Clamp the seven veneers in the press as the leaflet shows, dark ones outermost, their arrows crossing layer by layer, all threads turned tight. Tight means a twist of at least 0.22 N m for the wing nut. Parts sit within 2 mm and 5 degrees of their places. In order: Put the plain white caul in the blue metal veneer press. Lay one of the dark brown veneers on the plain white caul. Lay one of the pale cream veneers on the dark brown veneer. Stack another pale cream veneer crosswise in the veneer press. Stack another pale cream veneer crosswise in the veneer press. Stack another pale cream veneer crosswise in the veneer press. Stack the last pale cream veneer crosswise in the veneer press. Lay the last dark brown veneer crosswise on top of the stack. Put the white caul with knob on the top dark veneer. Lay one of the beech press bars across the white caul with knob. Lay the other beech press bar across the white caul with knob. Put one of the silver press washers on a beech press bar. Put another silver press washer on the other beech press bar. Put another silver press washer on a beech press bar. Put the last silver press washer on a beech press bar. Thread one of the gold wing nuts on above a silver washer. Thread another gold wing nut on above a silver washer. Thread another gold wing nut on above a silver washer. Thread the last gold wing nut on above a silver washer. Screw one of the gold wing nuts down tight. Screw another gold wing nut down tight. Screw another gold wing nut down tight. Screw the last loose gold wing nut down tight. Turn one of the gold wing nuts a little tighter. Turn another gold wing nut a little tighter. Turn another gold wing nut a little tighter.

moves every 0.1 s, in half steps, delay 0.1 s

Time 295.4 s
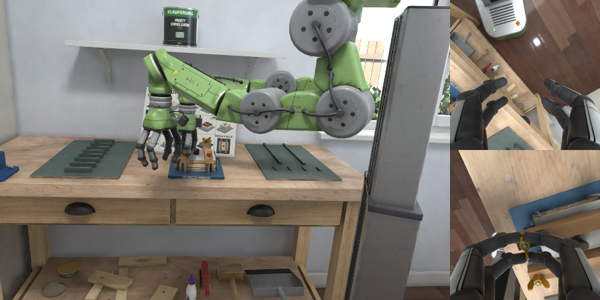C515 R470591545500600501519500598000t518489631i518504629m482511631r482496630e545525529 L458576480500600501443500418060t518538647i518462647m482462646r482538646e523532442

hold
hold
hold
R502498500500500500500
hold
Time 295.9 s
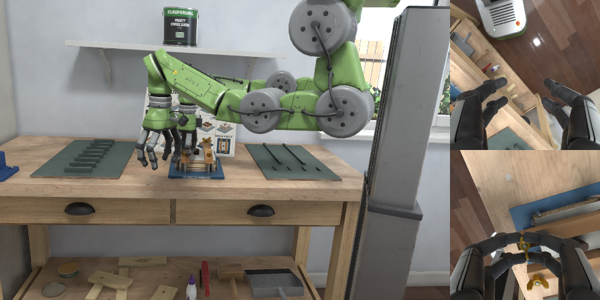C515 R470591545499600501517500599000t518489631i518505630m482510631r482495630e546525529 L458577480500600501443501418060t518538647i518462647m482462646r482538646e523532442

hold
Rt501520484i500478481
R502498500500504500500t501515489i500483487m500476483r500518486
R500498500500508500500t500505498i500494497m500492497r500506497
R498498500500512498500t499500500i500501500m500499500r500499500
Rt499499500m500501500e494508501
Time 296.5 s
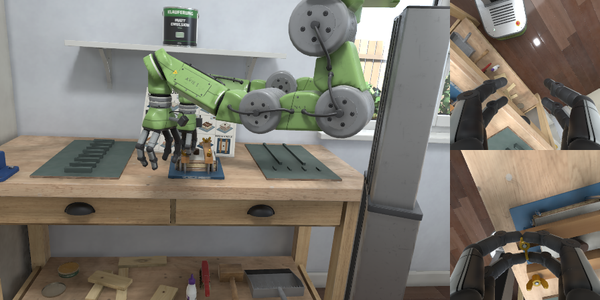C515 R470591545499600500517500599000t519488631i518504630m482511632r482495630e546525529 L458577480500600501443500418060t518538647i518462647m482462646r482538646e523532442

R500494500500502500500t500499499i500503500r500497500
R502476500500490500500t500499499i500503500m500500499r500497500
R504458499500474500500t500495499i500509500m500504498r500491500
R510466500500448500500t500492499i500512500m500507498r500489500
R516486499500424500500t500496500i500510501m500506499
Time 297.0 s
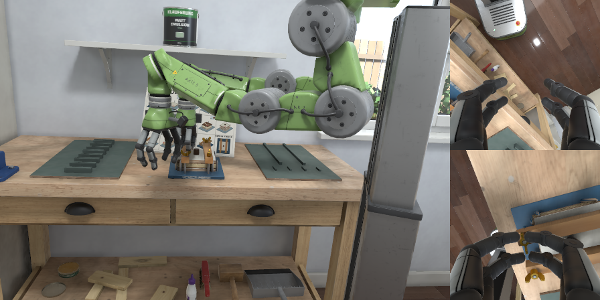C515 R470585545500600500505500600011t519483631i518510630m482515631r482489630e546524529 L458577480500600501443501418060t518538647i518462647m482462646r482538646e523532442

R518496499500414500500m500503500r500494501
R514498501500412500500t500502500
R514500501500412498500
R514500501502412498500
R514500499502414500500
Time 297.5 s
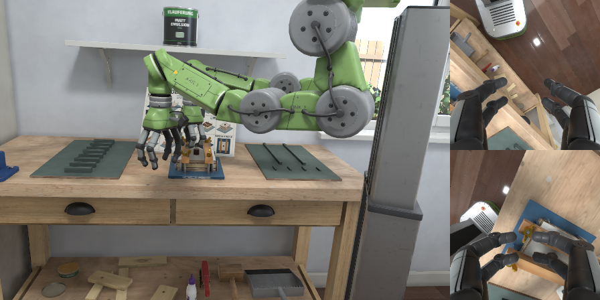C515 R473584546500600500437500577021t519481630i518518631m482519631r482482631e549527529 L458577480500600501443501418060t518538647i518462647m482462646r482538646e523532442

R514500499500412500500
R516500499500412498500
R516498501500412498500
R516500501500412500500
R514498499500414500500
